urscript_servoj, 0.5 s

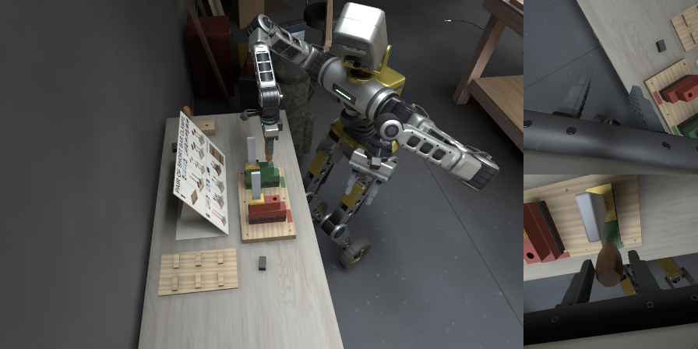R joints 129 15 -122 98 -52 69 91, 413 -41 234, -1 0 -100, -44 -90 0, 47. L joints 122 79 -89 122 -90 102 61, 385 358 332, 40 14 -91, 34 -94 0, 53. Torso joints 368. Base. Camera 962 722 1102, -38 -56 -74, -82 57 -1
servoj([2.2492, 0.2559, -2.1364, 1.7075, -0.9148, 1.2007, 1.5870]) # right
rq_move(146) # right
servoj([2.1243, 1.3810, -1.5572, 2.1373, -1.5729, 1.7844, 1.0579]) # left
rq_move(132) # left
set_torso([0.368])
set_base([0.000, 0.000, 0.0000])

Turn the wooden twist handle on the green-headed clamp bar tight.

servoj([2.1132, 0.3231, -1.9583, 1.7102, -1.0757, 1.3370, 0.4935]) # right
servoj([2.1256, 1.3804, -1.5564, 2.1364, -1.5718, 1.7860, 1.0575]) # left
